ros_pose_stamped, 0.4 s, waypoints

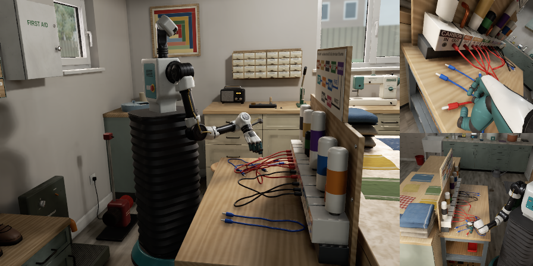R 355 -399 40, 10 -9 -99, -30 -95 6, 16, tips 17 25 106, 17 69 107, 6 43 74, -10 40 66, -21 39 60. Base. Camera -931 -1746 593, 54 81 -22, 83 -56 -4
pose: {position: {x: 0.3552, y: -0.3990, z: 0.0400}, orientation: {x: 0.987, y: -0.148, z: 0.054, w: 0.037}}
gripper: {position: 0.0160}
thumb: {thumb_x: 0.0172, thumb_y: 0.0252, thumb_z: 0.1065}
index: {index_x: 0.0170, index_y: 0.0690, index_z: 0.1075}
middle: {middle_x: 0.0061, middle_y: 0.0434, middle_z: 0.0742}
ring: {ring_x: -0.0096, ring_y: 0.0399, ring_z: 0.0660}
little: {little_x: -0.0211, little_y: 0.0391, little_z: 0.0597}
base: {forward: 0.0000, left: 0.0000, turn_left: 0.000}

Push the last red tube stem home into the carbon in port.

pose: {position: {x: 0.3563, y: -0.3991, z: 0.0584}, orientation: {x: 0.988, y: -0.101, z: 0.106, w: 0.037}}
thumb: {thumb_x: 0.0173, thumb_y: 0.0244, thumb_z: 0.1063}
index: {index_x: 0.0168, index_y: 0.0697, index_z: 0.1080}
middle: {middle_x: 0.0061, middle_y: 0.0437, middle_z: 0.0738}
ring: {ring_x: -0.0097, ring_y: 0.0399, ring_z: 0.0658}
little: {little_x: -0.0209, little_y: 0.0391, little_z: 0.0598}
